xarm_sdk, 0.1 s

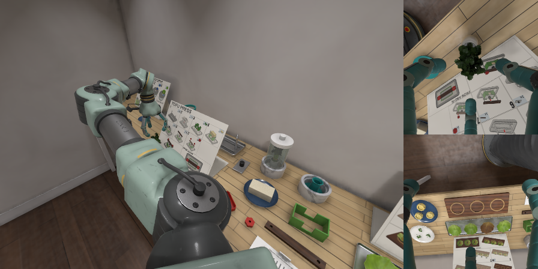R 373 -256 1303, 0 0 -100, 0 100 0, 142, tips 0 -82 147, 71 41 147, -71 41 147. L -82 786 1071, 0 0 -100, -48 88 0, 76, tips 0 46 146, 40 -23 146, -40 -23 146. Base. Head 80 34. Camera 37 89 1496, 14 81 -57, 99 -17 0
right.set_servo_cartesian([372.9, -255.6, 1302.5, 180.0, -0.1, 180.0])
right.set_gripper_position(850)
right.move_thumb(0.0, -81.8, 146.7)
right.move_index(70.7, 40.8, 146.7)
right.move_middle(-70.7, 40.8, 146.7)
left.set_servo_cartesian([-81.7, 785.8, 1070.9, -179.9, -0.2, -151.6])
left.set_gripper_position(453)
left.move_thumb(0.0, 46.1, 146.2)
left.move_index(39.6, -23.0, 146.5)
left.move_middle(-39.5, -22.8, 146.2)
base.move(0.0, 0.0, 0.0)
head.move(80.2, 34.3)

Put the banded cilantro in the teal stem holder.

right.set_servo_cartesian([372.7, -255.4, 1302.6, 180.0, -0.1, 180.0])
left.set_servo_cartesian([-84.0, 782.4, 1034.9, -179.9, -0.1, -151.6])
left.set_gripper_position(433)
left.move_thumb(0.0, 45.5, 146.2)
left.move_index(38.8, -22.3, 146.4)
left.move_middle(-38.8, -22.2, 146.2)
head.move(80.0, 34.4)
